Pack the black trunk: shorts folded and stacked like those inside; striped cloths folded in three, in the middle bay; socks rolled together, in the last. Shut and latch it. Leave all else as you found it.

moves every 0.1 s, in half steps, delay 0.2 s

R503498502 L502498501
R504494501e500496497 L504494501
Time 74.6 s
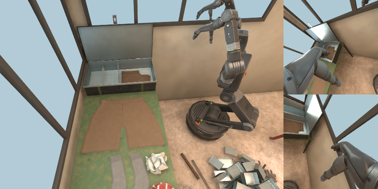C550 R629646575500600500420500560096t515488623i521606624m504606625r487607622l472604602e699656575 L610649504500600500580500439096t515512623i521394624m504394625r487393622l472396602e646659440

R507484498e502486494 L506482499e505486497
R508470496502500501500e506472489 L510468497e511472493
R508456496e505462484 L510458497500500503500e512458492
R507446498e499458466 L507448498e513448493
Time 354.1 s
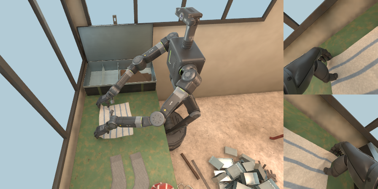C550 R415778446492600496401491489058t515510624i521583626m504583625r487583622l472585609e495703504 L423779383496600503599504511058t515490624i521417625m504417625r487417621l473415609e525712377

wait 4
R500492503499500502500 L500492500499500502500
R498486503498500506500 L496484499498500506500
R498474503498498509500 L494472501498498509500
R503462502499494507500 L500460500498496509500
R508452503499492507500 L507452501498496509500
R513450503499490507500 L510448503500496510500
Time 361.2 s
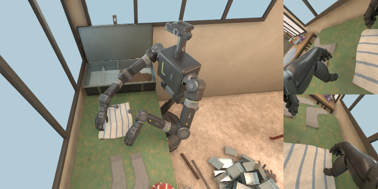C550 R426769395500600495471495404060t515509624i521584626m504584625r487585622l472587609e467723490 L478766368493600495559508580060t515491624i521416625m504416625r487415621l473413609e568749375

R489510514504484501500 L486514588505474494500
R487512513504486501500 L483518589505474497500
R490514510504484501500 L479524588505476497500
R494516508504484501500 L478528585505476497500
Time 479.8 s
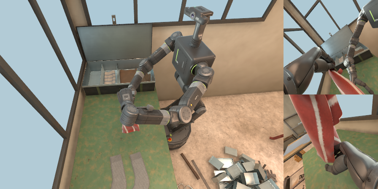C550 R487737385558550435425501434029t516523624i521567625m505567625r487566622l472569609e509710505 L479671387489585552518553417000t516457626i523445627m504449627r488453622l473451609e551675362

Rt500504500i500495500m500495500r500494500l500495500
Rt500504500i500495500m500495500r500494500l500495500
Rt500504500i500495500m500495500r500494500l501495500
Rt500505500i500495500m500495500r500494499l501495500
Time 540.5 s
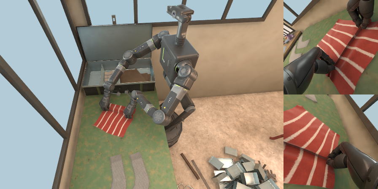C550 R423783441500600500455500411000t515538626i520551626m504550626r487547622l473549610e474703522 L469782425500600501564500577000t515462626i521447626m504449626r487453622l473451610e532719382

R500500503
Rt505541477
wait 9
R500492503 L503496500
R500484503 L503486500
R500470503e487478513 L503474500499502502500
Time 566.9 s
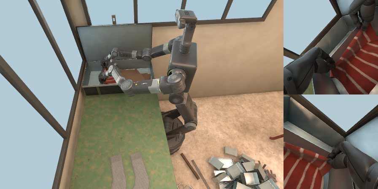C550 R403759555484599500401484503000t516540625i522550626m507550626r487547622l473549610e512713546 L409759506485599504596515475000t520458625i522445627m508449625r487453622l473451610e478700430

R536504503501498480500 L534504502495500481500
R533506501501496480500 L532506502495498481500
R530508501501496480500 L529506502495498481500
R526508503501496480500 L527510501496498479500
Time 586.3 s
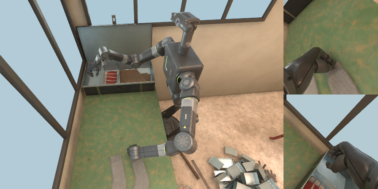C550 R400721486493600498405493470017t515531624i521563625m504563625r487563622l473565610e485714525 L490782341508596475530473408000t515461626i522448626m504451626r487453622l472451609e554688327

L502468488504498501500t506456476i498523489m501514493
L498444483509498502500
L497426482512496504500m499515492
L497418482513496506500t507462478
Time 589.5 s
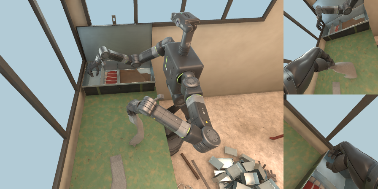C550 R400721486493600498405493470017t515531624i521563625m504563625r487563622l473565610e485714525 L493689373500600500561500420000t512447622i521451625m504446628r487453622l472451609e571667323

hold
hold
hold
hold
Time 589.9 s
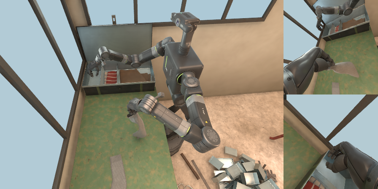C550 R400721486493600498405493470017t515531624i521563625m504563625r487563622l473565610e485714525 L493689375500600500561500421000t512447622i521451625m504446628r487453622l472451609e571667323

hold
hold
hold
hold
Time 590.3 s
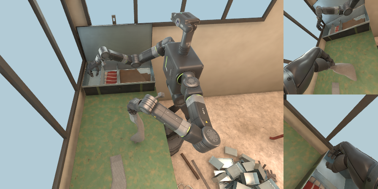C550 R400721486493600498405493470017t515531624i521563625m504563625r487563622l473565610e485714525 L493689375500600500561500421000t512447622i521451625m504446628r487453622l472451609e571667323

hold
hold
hold
hold
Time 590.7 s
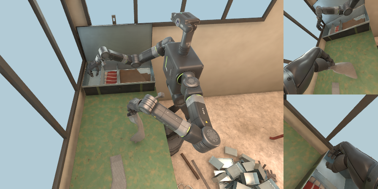C550 R400721486493600498405493470017t515531624i521563625m504563625r487563622l473565610e485714525 L493689375500600500561500421000t512447622i521451625m504446628r487453622l472451609e571667323

hold
hold
hold
hold
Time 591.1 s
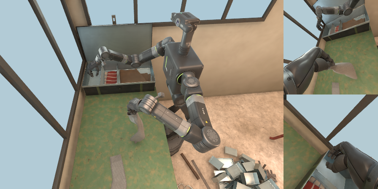C550 R400721486493600498405493470017t515531624i521563625m504563625r487563622l473565610e485714525 L493689375500600500561500421000t512447622i521451625m504446628r487453622l472451609e571667323

hold
hold
hold
hold
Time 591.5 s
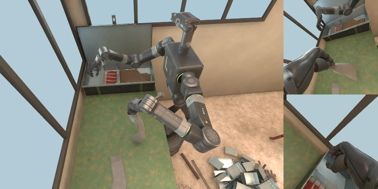C550 R400721486493600498405493470017t515531624i521563625m504563625r487563622l473565610e485714525 L493689375500600500561500421000t512447622i521451625m504446628r487453622l472451609e571667323

hold
hold
hold
hold
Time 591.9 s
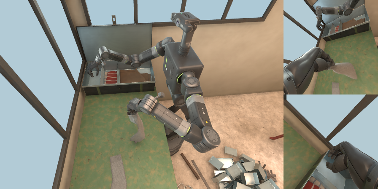C550 R400721486493600498405493470017t515531624i521563625m504563625r487563622l473565610e485714525 L493689375500600500561500421000t512447622i521451625m504446628r487453622l472451609e571667323

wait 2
L502500504
L498508512500502500500
L497518520500506500500
L492530532500510500500
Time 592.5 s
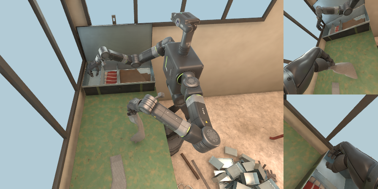C550 R400721486493600498405493470017t515531624i521563625m504563625r487563622l473565610e485714525 L493689375500600500561500421000t512447622i521451625m504446628r487453622l472451609e571667323

L490540538500512500500
L488548544500512500500
L489548543499512502500
L489546543499512502500
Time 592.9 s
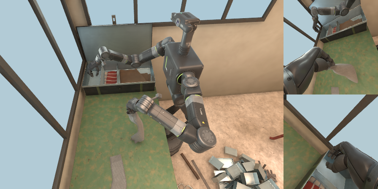C550 R400721486493600498405493470017t515531624i521563625m504563625r487563622l473565610e485714525 L491696381500600500555500417000t512447622i521451625m504446628r487453622l472451609e567668323

L489546543500510500500
L486546543
L486548543500496500500
L486548543500492503500
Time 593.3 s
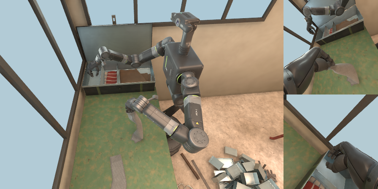C550 R400720486493600498405493470017t515531624i521563625m504563625r487563622l473565610e485714525 L488707389501600500549500413000t512447622i521451625m504446628r487453622l472451609e560671323

L486548543500492503500
L488548541500492500500
L486546543500492500500e464516510
L486548543500492500500
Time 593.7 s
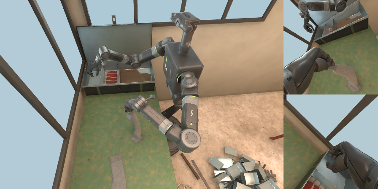C550 R400720486493600498405493470017t515531624i521563625m504563625r487563622l473565610e485714525 L485717397500600500553500415000t512447622i521451625m504446628r487453622l472451609e554675325

L485546542500492503500
L486548540499492502500
L485548542499492502500
L483546540500492500500
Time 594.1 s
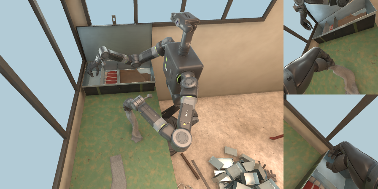C550 R400721486493600498405493470017t515531624i521563625m504563625r487563622l473565610e485714525 L481727406500600500558500418000t512447622i521451625m504446628r487453622l472451609e547679327

L482544539502492501500
L481544536498492499500
L480544535497492498500
L476544537495492496500
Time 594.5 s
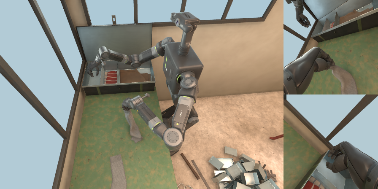C550 R400721486493600498405493470017t515531624i521563625m504563625r487563622l473565610e485714525 L477737413501600500562500422000t512447622i521451625m504446628r487453622l472451609e539685331

L474544536495492496500
L471544536492492497500
L468542534492492497500e453522539
L467542535494492495500
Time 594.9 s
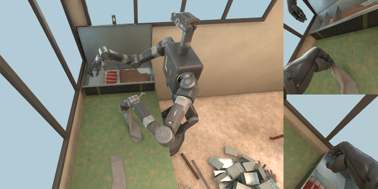C550 R400721486493600498405493470017t515531624i521563625m504563625r487563622l473565610e485714525 L472747420504600497566495425000t512447622i521451625m504446628r487453622l472451609e530692337

L465540531494492495500
L462542531494492495500
L461542530495492496500
L461542530495492496500
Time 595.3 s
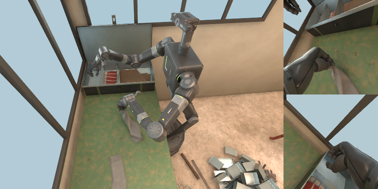C550 R400721486493600498405493470017t515531624i521563625m504563625r487563622l473565610e485714525 L465756427509599493570489430000t512447622i521451625m504446628r487453622l472451609e521697346

L459540529494492495500
L456540529494492495500
L456538526494492495500
L464532523495492496500
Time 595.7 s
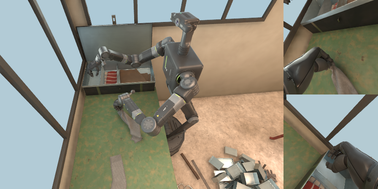C550 R400721486493600498405493470017t515531624i521563625m504563625r487563622l473565610e485714525 L456765433513599489573483434000t512447622i521451625m504446628r487453622l472451609e513701357

L475520516
L488510508499498502500
hold
hold
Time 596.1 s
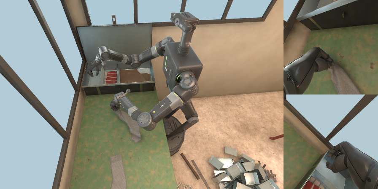C550 R400721486493600498405493470017t515531624i521563625m504563625r487563622l473565610e485714525 L449771437516598487575479438000t512447622i521451625m503446628r487453622l472451609e508704366

L501498498
hold
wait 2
L498502506497500498500
L493508512495500493500
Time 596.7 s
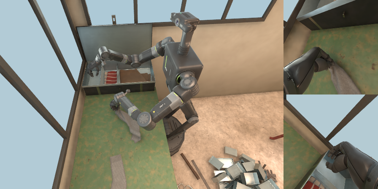C550 R400721486493600498405493470017t515531624i521563625m504563625r487563622l473565610e485714525 L449771437516598487576480438000t512447622i521451625m503446628r487453622l472451609e507704367

L485516522492500488500
L480520525488500486500
L479522529486500486500
L479522529487500487500
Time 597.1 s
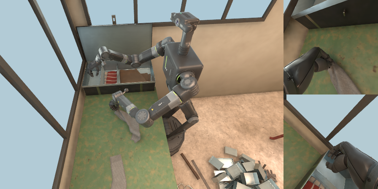C550 R400721486493600498405493470017t515531624i521563625m504563625r487563622l473565610e485714525 L447774440522596483574472439000t512447622i521451625m503446628r487453622l472451609e504705373

L480522528487500487500
L482520526488500486500
L484516523490500490500
L489512517493500492500
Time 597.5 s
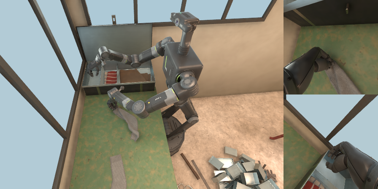C550 R400721486493600498405493470017t515531624i521563625m504563625r487563622l473565610e485714525 L443779445532591474570459442000t512447622i521451625m503446628r487453622l472451609e499705388

L497506508
hold
hold
hold
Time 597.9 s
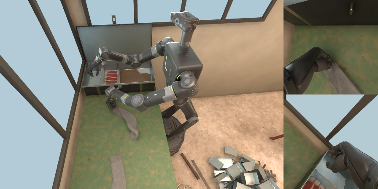C550 R400721486493600498405493470017t515531624i521563625m504563625r487563622l473565610e485714525 L441781449537588470568453444000t512447622i521451625m503446628r487453622l472451609e497704401

hold
L502500497
L502500494
hold
hold
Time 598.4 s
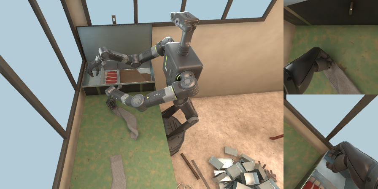C550 R400721486493600498405493470017t515531624i521563625m504563625r487563622l473565610e485714525 L441781448536588470568453444000t512447622i521451625m503446628r487453622l472451609e497704401

hold
L505482497
L511462496502502504500e495482465
L516438492505504507500
L522424489507504508500
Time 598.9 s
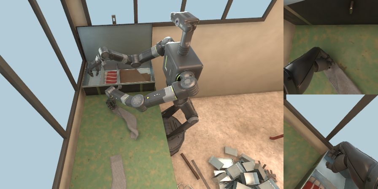C550 R400721486493600498405493470017t515531624i521563625m504563625r487563622l473565610e485714525 L441781448536588470568453444000t512447622i521451625m503446628r487453622l472451609e497704400

L524416486508504506500
L525414484508506506500
L527418483508506506500
L527418483507506508500e506466444
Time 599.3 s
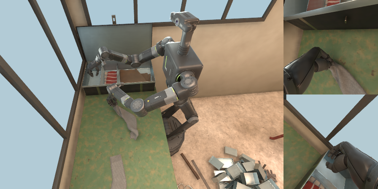C550 R400721486493600498405493470017t515531624i521563625m504563625r487563622l473565610e485714525 L444767446531591473569459440000t512447622i521451625m503446628r487453622l472451609e497699386

L529422482506506505500
L531422481505508504500
L532424479505508504500
L534424476505508504500
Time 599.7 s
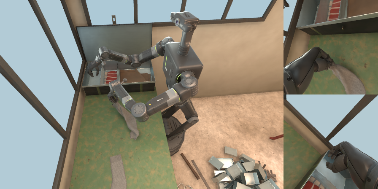C550 R400721486493600498405493470017t515531624i521563625m504563625r487563622l473565610e485714525 L449751443524594476568466435000t512447622i521451625m503446628r487453622l472451609e498692374

L535426472503508502500
L538428471503510502500
L539428470503510502500
L541432468504508501500e521468458
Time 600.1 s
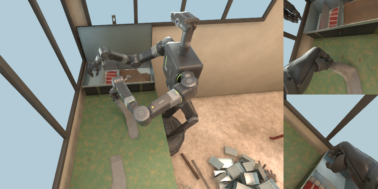C550 R400721486493600498405493470017t515531624i521563625m504563625r487563622l473565610e485714525 L456736438520595478565470430000t512447622i521451625m503446628r487453622l472451609e501687365

L532444472504506501500e520468462
L525458479502506501500e514482476
L514476488e508492486
L507492498
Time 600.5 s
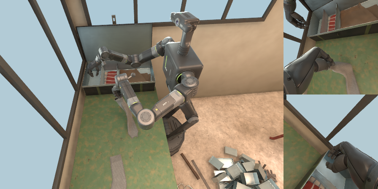C550 R400721486493600498405493470017t515531624i521563625m504563625r487563622l473565610e485714525 L463723432517596480562474426000t512447622i521451625m503446628r487453622l472451609e506681356

hold
hold
hold
hold
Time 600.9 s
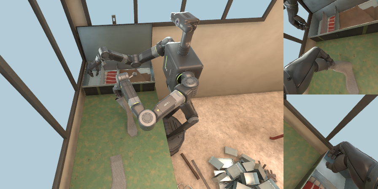C550 R400721486493600498405493470017t515531624i521563625m504563625r487563622l473565610e485714525 L464720431516596479560474425000t512447622i521451625m503446628r487453622l472451609e507679354

hold
L502498501
hold
L502498501502500501500
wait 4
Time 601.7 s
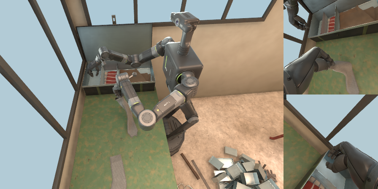C550 R400721486493600498405493470017t515531624i521563625m504563625r487563622l473565610e485714525 L464720431516597480560474425000t512447622i521451625m503446628r487453622l472451609e507680354

L500512503500496500500
L498528506502492501500
L495548509502488501500
L491560511503484502500
L487568513503482502500
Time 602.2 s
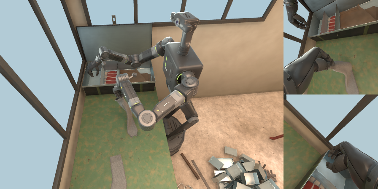C550 R400721486493600498405493470017t515531624i521563625m504563625r487563622l473565610e485714525 L464723432517597481562475426000t512447622i521451625m503446628r487453622l472451609e507681355

L486566514502484504500
L483564515502484504500
L482562516502482504500
L480562515502484501500
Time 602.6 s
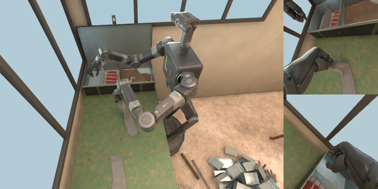C550 R400721486493600498405493470017t515531624i521563625m504563625r487563622l473565610e485714525 L461736434517597484571477433000t512447622i521451625m503446628r487453622l472451609e507689357

L479560517500486500500
L473560517498490499500e488524534
L472558519497492498500e484518539
L469556519497492498500
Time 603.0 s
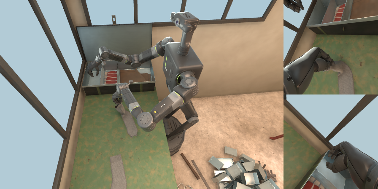C550 R400721486493600498405493470017t515531624i521563625m504563625r487563622l473565610e485714525 L457749438518597487578477441000t512447622i521451625m503446628r487453622l472451609e506696362

L467556519497492495500
L464554520497492495500
L461554520495492496500
L458552520497492498500
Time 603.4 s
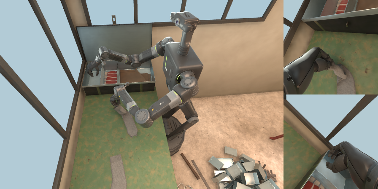C550 R400721486493600498405493470017t515531624i521563625m504563625r487563622l473565610e485714525 L450761442522596486580474446000t512447622i521451625m503446628r487453622l472451609e503700371

L455552521498492496500
L453550521498490496500
L454548522497492498500
L462536519497494498500
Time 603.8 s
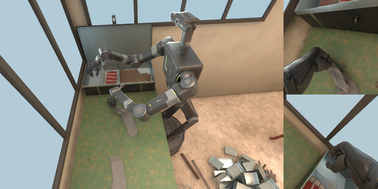C550 R400721486493600498405493470017t515531624i521563625m504563625r487563622l473565610e485714525 L441773446527595485582469452000t512446622i521451625m503446628r487453622l472451609e500704384

L472524513498496499500
L483510505499496502500
L494504501
hold
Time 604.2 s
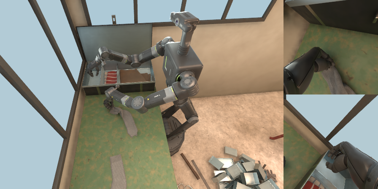C550 R400721486493600498405493470017t515531624i521563625m504563625r487563622l473565610e485714525 L433781450531594484583465456000t512446622i521451625m503446628r487453622l472451609e498705399

L502502497500500500500
hold
L504500498
L501496496502500501500
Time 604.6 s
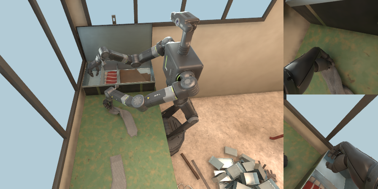C550 R400721486493600498405493470017t515531624i521563625m504563625r487563622l473565610e485714525 L432781450530594484584466457000t512446622i521451625m503446628r487453622l472451609e498705401

L496488492502496504500
L487482487504492508500
L477476484504488511500
L471478485506488512500
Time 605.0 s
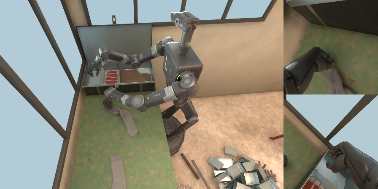C550 R400721486493600498405493470017t515531624i521563625m504563625r487563622l473565610e485714525 L432781450530594485584467458000t513446622i521451625m503446628r487453622l472451609e498705400

L472484488504486511500
L472498490504486508500
L469508494504484508500
L473516496502486507500
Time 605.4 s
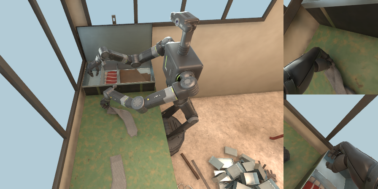C550 R400721486493600498405493470017t515531624i521563625m504563625r487563622l473565610e485714525 L426777447524597490590474464000t513446622i521451625m503446628r487453622l472451609e497704397

L480516497502488504500
L487510497500492503500
L495504496
hold
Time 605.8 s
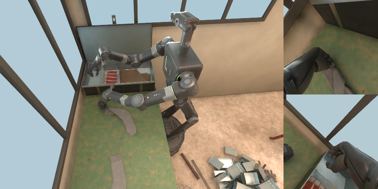C550 R400721486493600498405493470017t515531624i521563625m504563625r487563622l473565610e485714525 L420780446521598494594478473000t513446622i521451625m503446628r487453622l472451609e497704404

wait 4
L504498498
hold
hold
L502496497t507474485i498513493m501513493r500497501l499497501
